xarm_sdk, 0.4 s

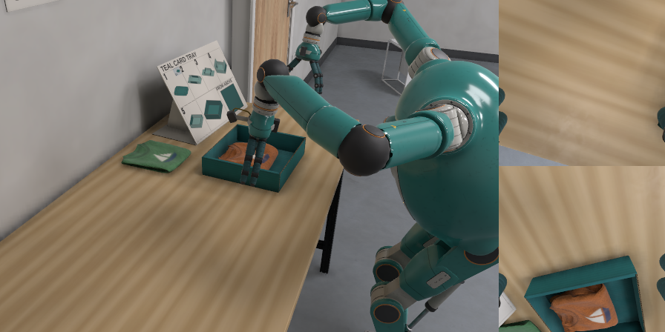R 489 -265 1001, 11 22 -97, -94 33 -3, 126, tips 0 -75 145, 12 74 146, -12 74 146. L 491 340 990, 18 4 -98, 24 -97 0, 126, tips 0 75 145, 12 -74 147, -12 -74 146. Base. Camera 213 1318 1548, 24 -84 -48, -96 -29 3
right.set_servo_cartesian([488.9, -265.4, 1000.8, -178.2, 13.9, -109.0])
right.set_gripper_position(850)
right.move_thumb(0.0, -74.9, 145.2)
right.move_index(11.5, 74.0, 146.3)
right.move_middle(-11.5, 74.1, 146.3)
left.set_servo_cartesian([490.6, 339.9, 990.0, 179.7, -10.6, 13.7])
left.set_gripper_position(850)
left.move_thumb(0.0, 75.4, 145.4)
left.move_index(11.5, -73.7, 146.9)
left.move_middle(-11.5, -73.9, 146.4)
base.move(0.0, 0.0, 0.0)

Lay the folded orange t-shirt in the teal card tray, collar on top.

right.set_servo_cartesian([470.9, -283.4, 1000.6, -179.1, 12.4, -112.6])
right.move_thumb(0.0, -75.1, 144.9)
right.move_index(11.5, 73.9, 146.4)
right.move_middle(-11.5, 74.0, 146.4)
left.set_servo_cartesian([453.8, 400.8, 987.8, 180.0, -9.2, 17.4])
left.move_thumb(0.0, 75.5, 145.5)
left.move_index(11.5, -73.6, 147.0)
left.move_middle(-11.5, -74.3, 146.5)
base.move(-0.1, 0.2, 0.0)
